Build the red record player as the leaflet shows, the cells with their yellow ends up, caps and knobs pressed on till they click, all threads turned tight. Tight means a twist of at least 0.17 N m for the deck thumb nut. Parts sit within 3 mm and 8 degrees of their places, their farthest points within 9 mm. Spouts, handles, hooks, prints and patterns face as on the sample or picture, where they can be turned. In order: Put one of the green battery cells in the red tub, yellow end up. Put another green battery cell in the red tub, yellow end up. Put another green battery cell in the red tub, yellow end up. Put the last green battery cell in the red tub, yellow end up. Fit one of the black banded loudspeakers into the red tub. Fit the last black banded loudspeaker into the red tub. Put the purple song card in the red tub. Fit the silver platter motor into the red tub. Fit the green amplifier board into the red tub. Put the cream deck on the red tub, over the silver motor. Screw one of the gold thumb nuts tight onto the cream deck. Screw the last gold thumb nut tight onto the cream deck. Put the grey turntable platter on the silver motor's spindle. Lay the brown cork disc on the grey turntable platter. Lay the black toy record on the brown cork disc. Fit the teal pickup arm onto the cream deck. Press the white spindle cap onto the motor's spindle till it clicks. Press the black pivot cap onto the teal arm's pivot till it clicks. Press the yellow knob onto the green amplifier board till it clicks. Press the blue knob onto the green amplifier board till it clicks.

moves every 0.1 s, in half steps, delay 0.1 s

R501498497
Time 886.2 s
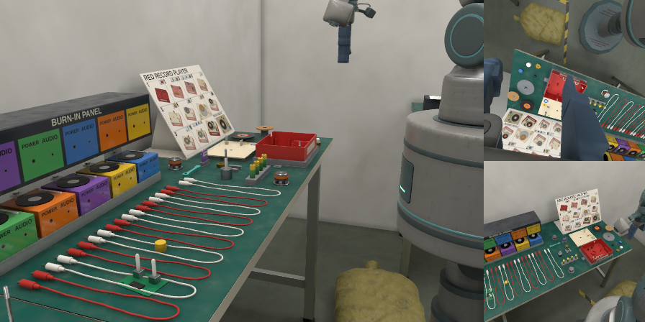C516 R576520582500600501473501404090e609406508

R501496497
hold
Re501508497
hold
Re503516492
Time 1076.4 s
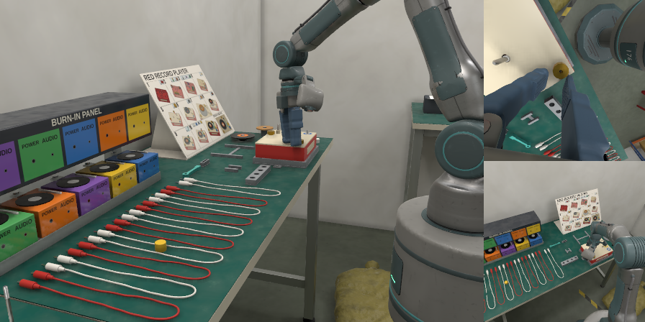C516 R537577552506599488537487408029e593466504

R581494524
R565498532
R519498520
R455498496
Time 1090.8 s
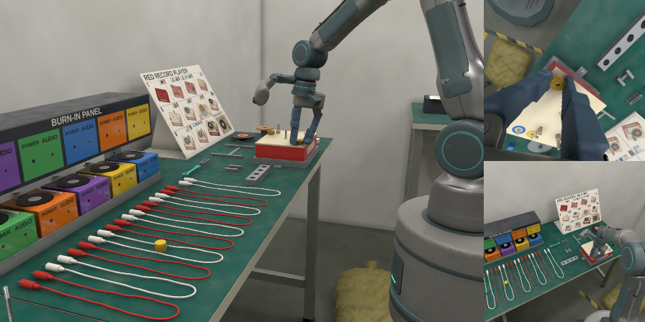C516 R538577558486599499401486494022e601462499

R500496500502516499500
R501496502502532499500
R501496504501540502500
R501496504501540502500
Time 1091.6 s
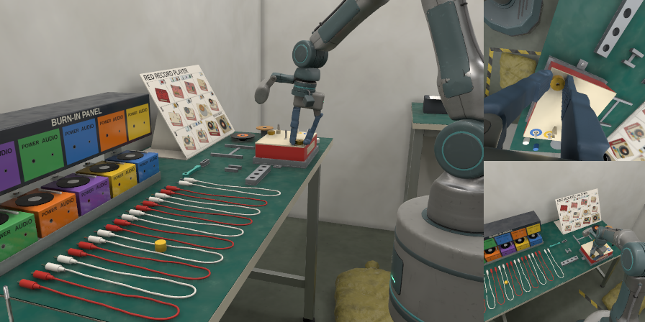C516 R538577558486599503403486521022e602462498

R499496498500502500510
R499496498500502500506
R497496499
R497494499
R499482498
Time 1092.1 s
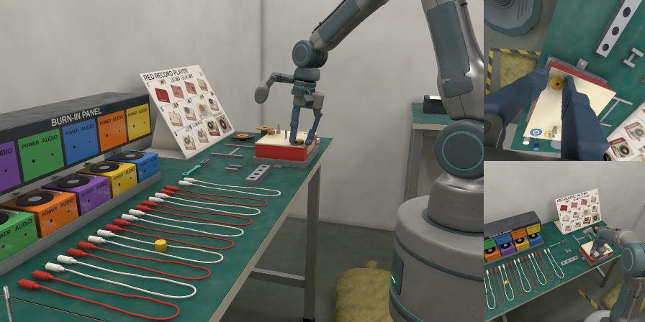C516 R537577559486599503403486522032e602462498

R500466500
R498448516501502502500
R496444538501504502500
R493456574500508500500
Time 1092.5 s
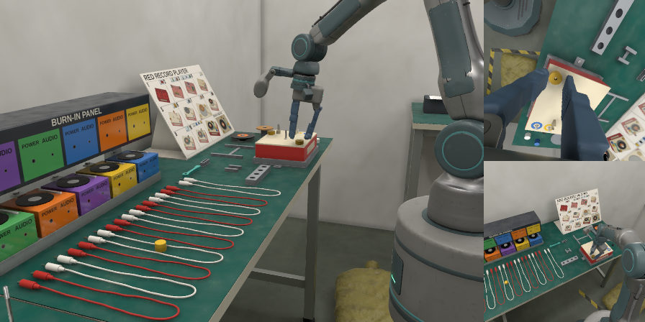C516 R537571560486599503404485522028e603461497

R491476601500510500500
R488492615501512502500
R488496617501514502500
R488496617503514501500
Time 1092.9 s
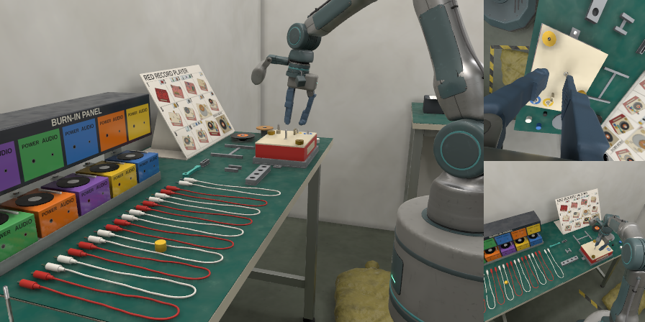C516 R535565578485599504405485529028e599465507

R488498617503512501500
R488498615503512503500
R486498617503512503500
R486498617503512503500
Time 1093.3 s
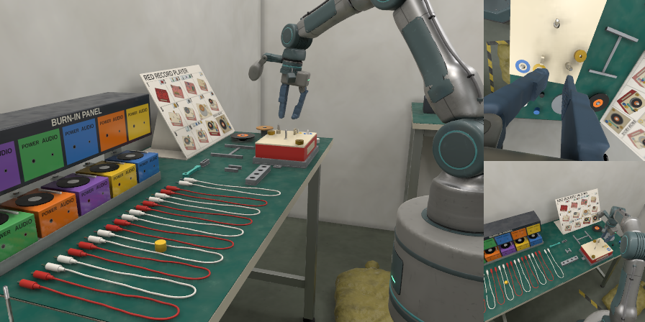C516 R532565602485599505408484537028e592474523

R486504615503512501500
R489516612503514501500
R488532606503512503500
R492552583503510503500
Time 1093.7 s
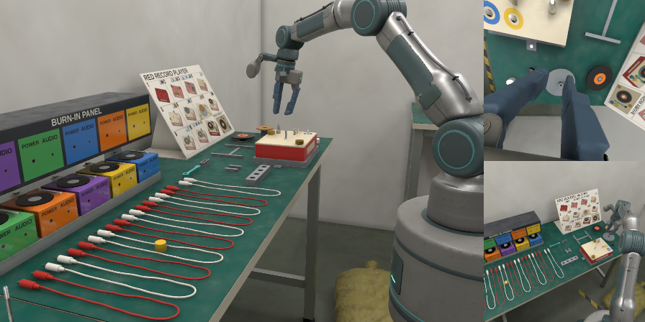C516 R530567626485599507412483545028e587490540

R494566554
R496562527503504501500
R498548512
R500528500
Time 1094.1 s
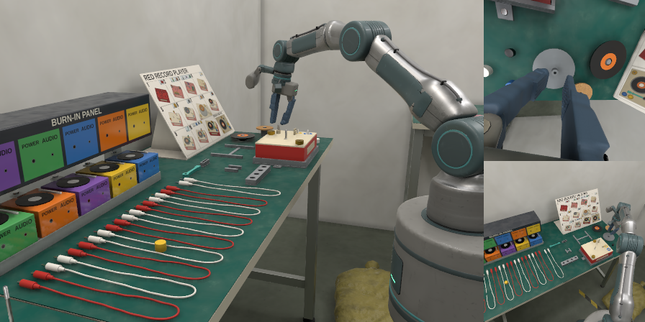C516 R528579640484598508415482549028e584505551

R501518497
hold
hold
hold
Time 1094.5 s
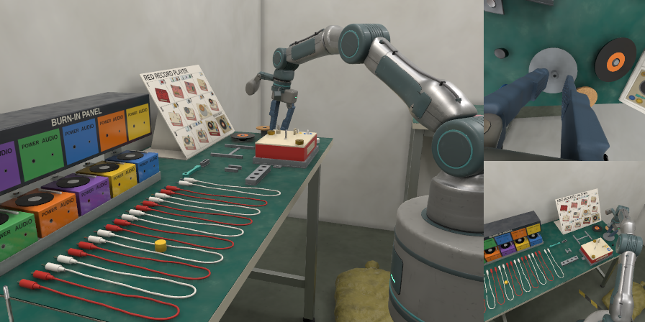C516 R528584640484598509415482549028e583506551

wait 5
R504506494
R506514493
R504524494
R503530497
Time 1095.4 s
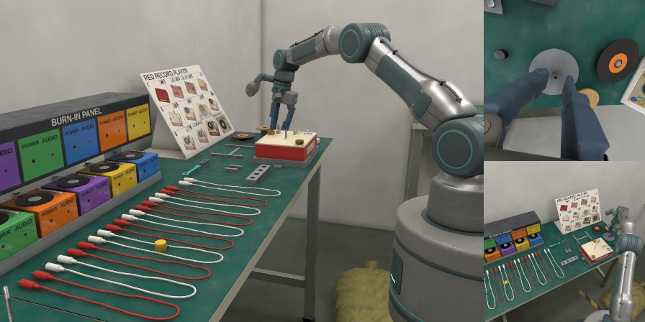C516 R528586639484598509415482549028e583505551

R503528497
R507516495
R507504495
hold
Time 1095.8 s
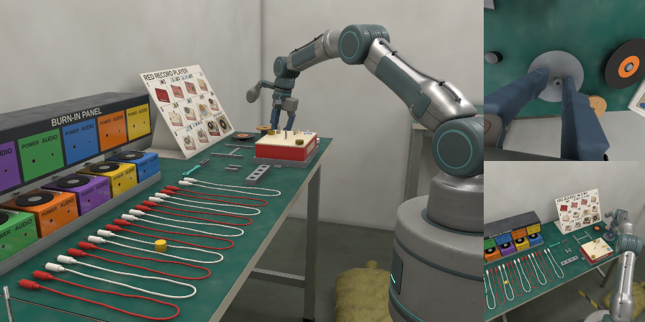C516 R529591639484598509415482549028e583506551

R501498497
hold
hold
R501498497500500500472
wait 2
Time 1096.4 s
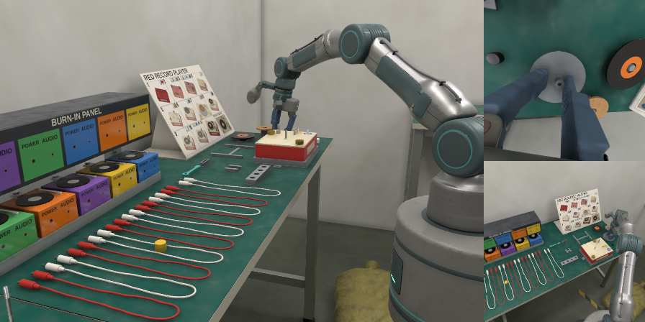C516 R529592639484598509415482549028e583506551

hold
R501496497
hold
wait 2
R504488490
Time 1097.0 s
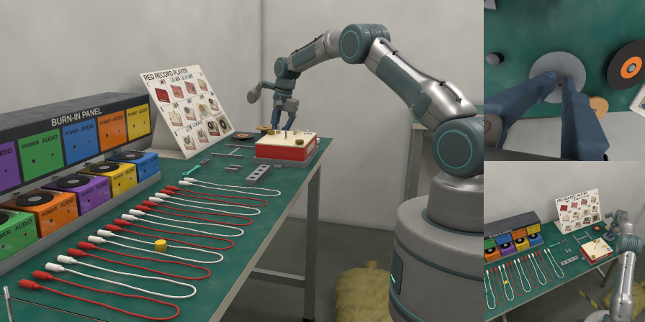C516 R529592639484598509415482549014e584506551

R508476482
R507450480
R506424483
R504404483500498500500
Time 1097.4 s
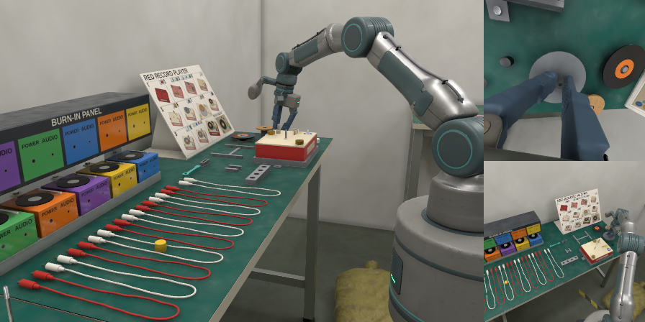C516 R530586636484598509415482549014e585502549

R503396475
R501410448500496500500
R502430418500494500500
R503458393500490500500
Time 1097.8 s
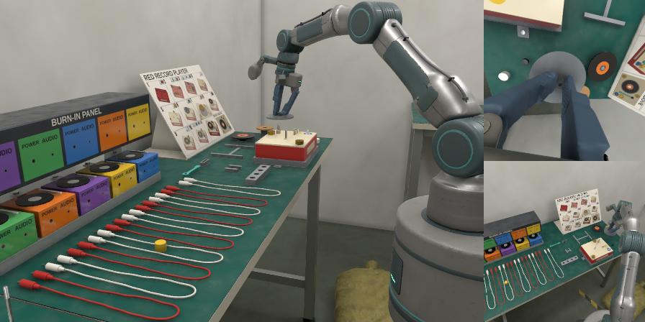C516 R530567629484598509414481548014e587493542

R502476387500490500500
R502492385500490500500
R501496383499490498500
R502498387497490499500
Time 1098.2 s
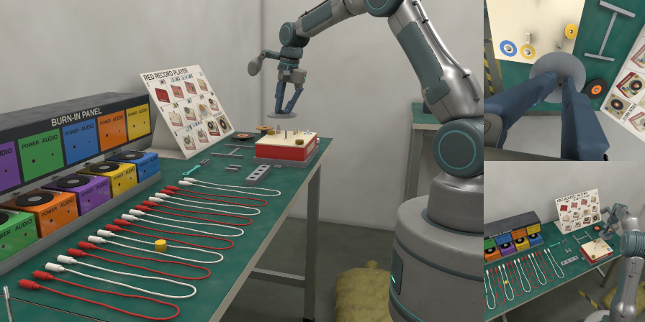C516 R530564607483598509411481541014e591477526

R502498392498492501500
R502498402498492501500
R504500412500492500500
R502502435
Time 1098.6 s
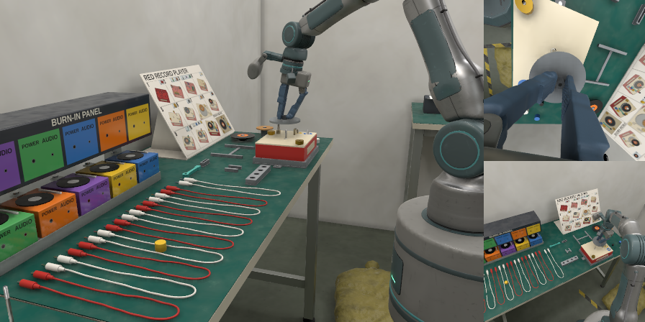C516 R530564586482598508409481536014e596468512

R502504452498496501500
R502504471
R502504482
R501500491
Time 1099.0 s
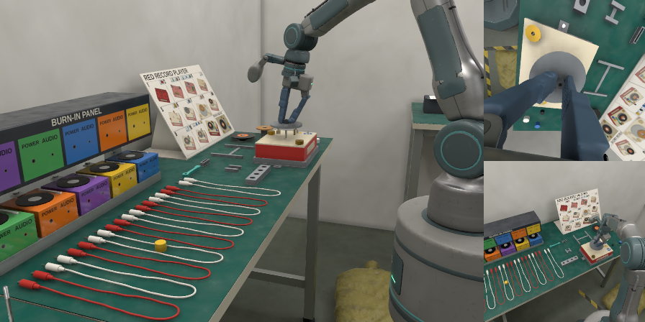C516 R530565577482598507408481534014e598465506

hold
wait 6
R501504497
R503510497
R503510497
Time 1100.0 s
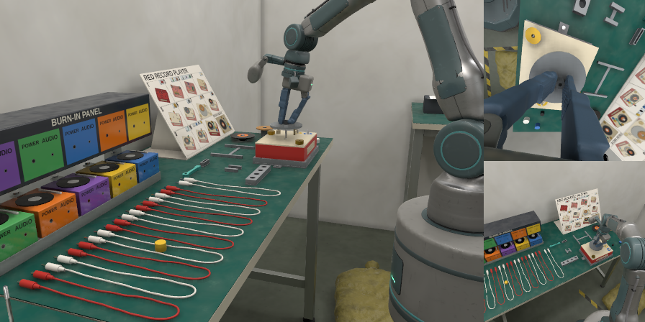C516 R530566577482598507408481534014e598465505

R501506497
R501506497
R501508497
R501510497
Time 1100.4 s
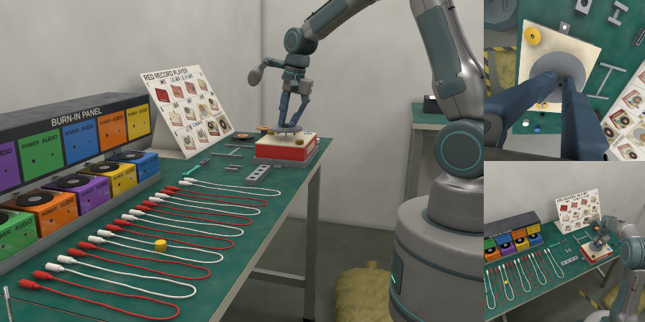C516 R530568577482598507408481534014e598465506

R501512497
R501518497
R501522497
R501522497
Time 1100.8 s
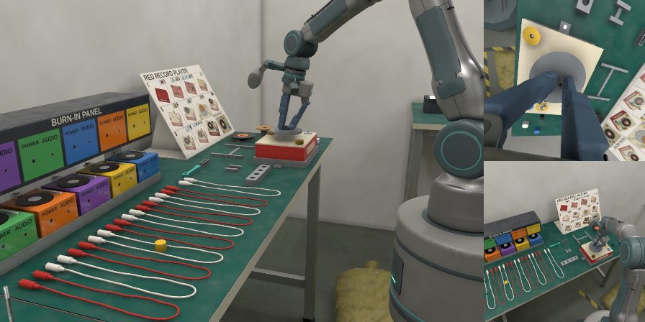C516 R530570577482598507408481534014e597465507

R501522497
R501522497
R501524497
R501524497
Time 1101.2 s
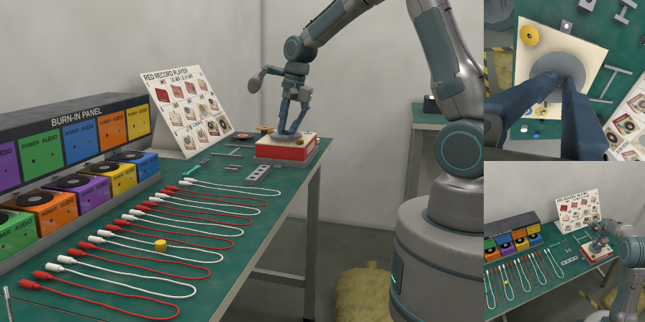C516 R530574577482598507408481534014e596466508

R503524497
R503528497
R501530497
hold
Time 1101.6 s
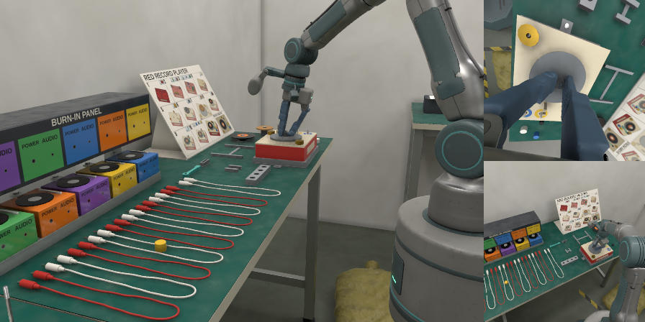C516 R530575577481598508408480534014e596466508

R501528497
R503520497498500501500
R503510497
R501504497
R501498497
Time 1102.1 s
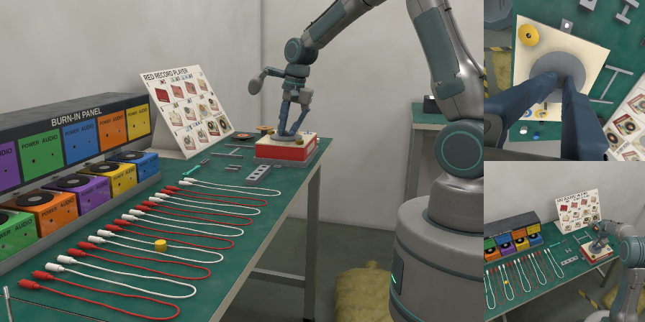C516 R530575577481598507408480534014e596466508

hold
hold
R503498497500500500510
R501498497500500500508
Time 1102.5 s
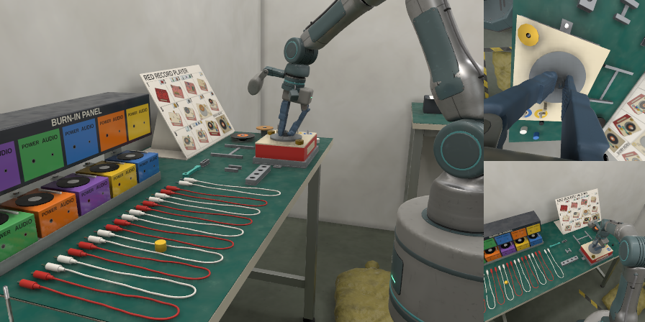C516 R530575577481598507408480534014e596466508

hold
hold
hold
hold
R499496498
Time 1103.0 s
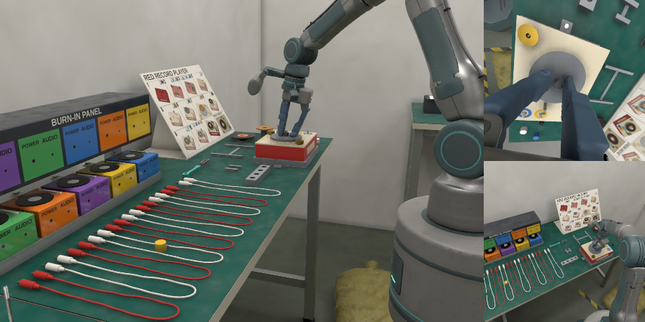C516 R530575577481598507408480534022e596466508

R499486498
R501472497
R501452497
R502438499
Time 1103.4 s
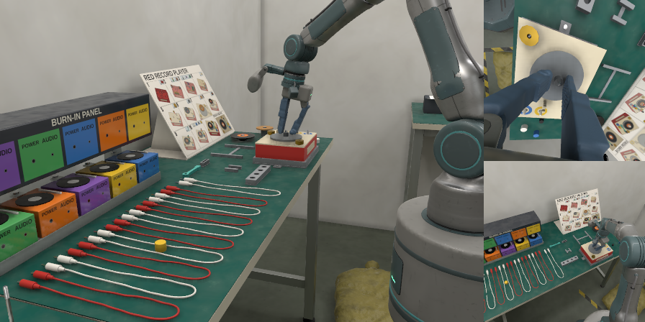C516 R530572577482598507408480534022e597466507

R501432497
R501434497
R501448497
R502466499
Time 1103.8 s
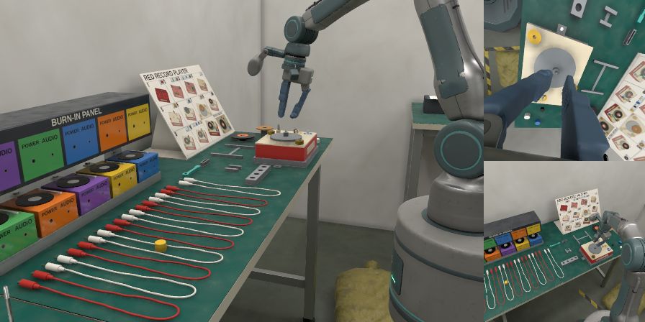C516 R530559577481598507408480534022e600464504

R501484497
R499492498
hold
hold
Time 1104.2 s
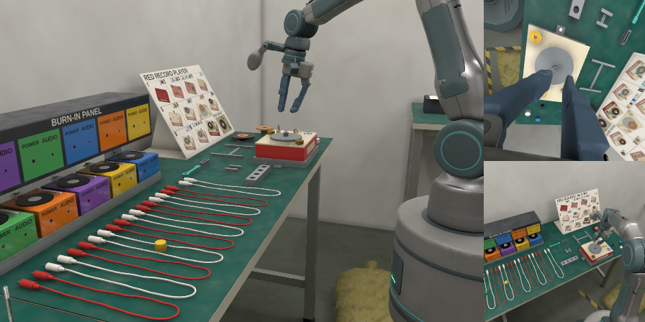C516 R530556577481598507408480534022e600463503

hold
B503497500
B513489500
B525479500
B535471501
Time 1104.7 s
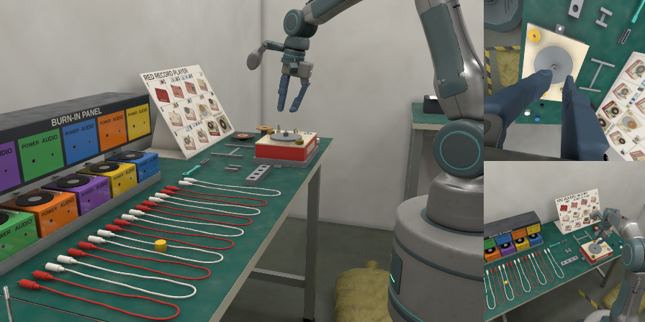C516 R529556578481598507408480534022e599463505

R501500502 B536470501
B531474500
B519484500
hold
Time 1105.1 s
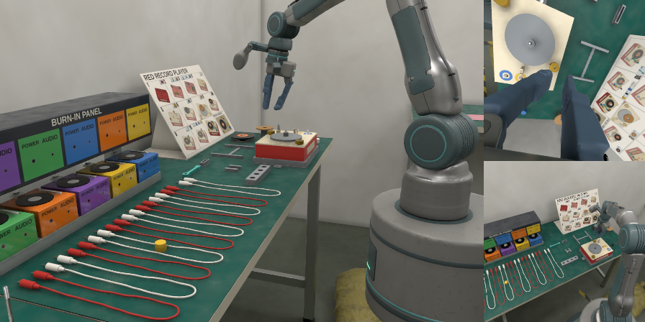C516 R518556594482598506408481534022e589463519

hold
hold
hold
hold
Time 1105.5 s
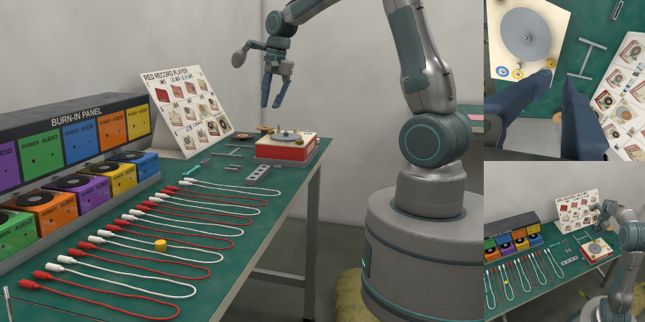C516 R518556594481598507408480534022e588463521

hold
hold
R501502513500498500540
R497508531499494498540
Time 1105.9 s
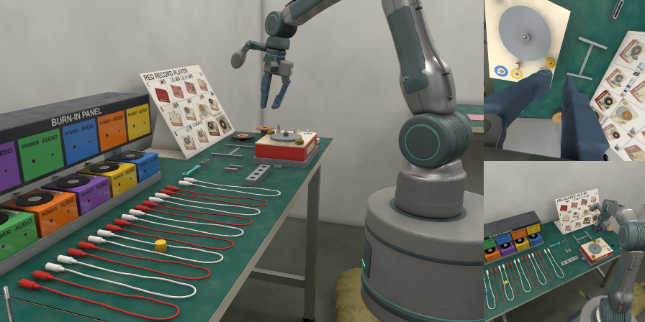C516 R517556595481598507408480534022e588463521

R495520558499490498540
R492526578501486497540
R491532596501482497526
R488534606500480496500
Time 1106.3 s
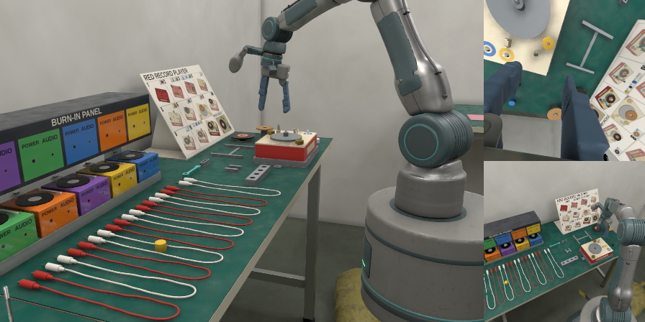C516 R516560608483598505405482526073e583468530

R488536610500480496500
R488536610501480497500
R487534608501480497500
R489534608501482497500
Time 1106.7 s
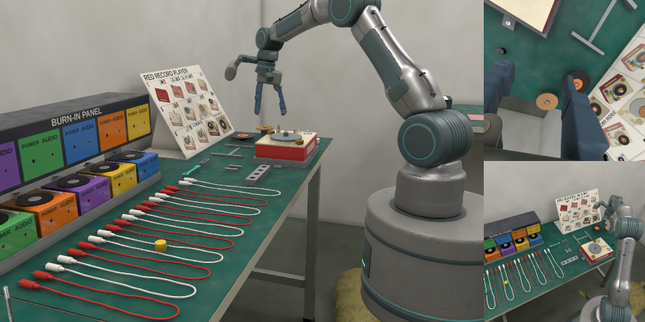C516 R514568631485599502402485512077e575482549

R489534601501482497500
R491530592501484497500
R492524568502488499500
R495520543502492499500
